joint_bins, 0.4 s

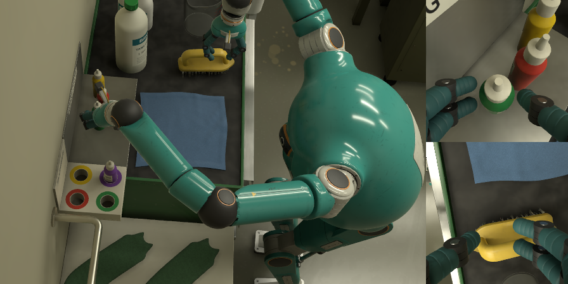R joints 153 77 -82 119 127 -98 77, 368 -156 112, 8 0 -100, 100 0 8, 32, tips 0 -25 145, 12 24 147, -12 24 147. L joints 132 57 -85 75 -66 58 -99, 673 42 67, 36 -51 -78, -81 -58 0, 38, tips 0 28 145, 12 -27 147, -12 -27 147. Torso joints 376. Base. Camera 485 1044 1563, -6 -53 -84, -99 -4 10

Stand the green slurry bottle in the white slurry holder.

128 128 128 128 128 128 128 65 128 128 128 128 128 128 128 128 128 128 128 128 128 128 128 128 58 128 124 128 128 132 128 128 132 128 128 128 128 128
